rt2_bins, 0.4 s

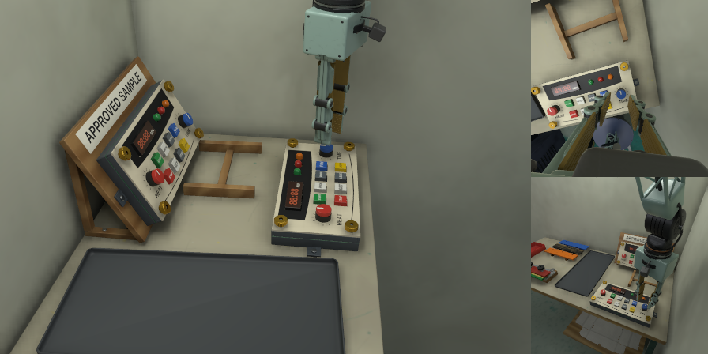R 687 -267 105, 0 0 -100, -38 -92 0, 46. Base. Camera 706 673 604, 10 -83 -56, -99 -12 0

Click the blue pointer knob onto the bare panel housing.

0 112 157 165 128 128 128 188 128 128 128
